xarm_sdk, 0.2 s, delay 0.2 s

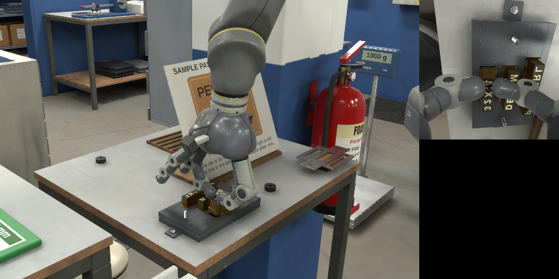R 493 30 56, 11 -8 -99, 81 -57 13, 6, tips 0 -17 158, 30 110 168, 0 13 161, -30 111 168. Base. Camera 418 760 446, 11 -93 -35, -99 -12 1
arm.set_servo_cartesian([493.2, 29.6, 55.7, 172.4, -0.1, 54.7])
arm.set_gripper_position(35)
arm.move_thumb(0.0, -16.5, 158.5)
arm.move_index(30.3, 110.4, 168.2)
arm.move_middle(0.0, 13.1, 160.7)
arm.move_ring(-30.3, 110.6, 168.0)
base.move(0.0, 0.0, 0.0)

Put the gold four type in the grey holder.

arm.set_servo_cartesian([492.9, 28.6, 54.4, 172.4, -0.2, 54.7])
arm.set_gripper_position(0)
arm.move_thumb(0.0, -14.4, 156.9)
arm.move_index(30.3, 110.3, 168.2)
arm.move_middle(0.0, 9.9, 158.9)
arm.move_ring(-30.3, 110.5, 168.1)
base.move(0.2, 0.0, 0.0)
